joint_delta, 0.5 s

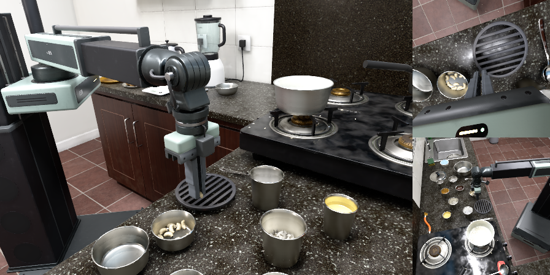R joints 51 247 0 -90 -2, 535 -595 64, 1 0 -100, 76 65 0, 7. Torso joints 660. Camera 527 -1128 429, 6 91 -41, 100 -9 -5

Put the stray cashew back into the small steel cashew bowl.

R541518500500459502
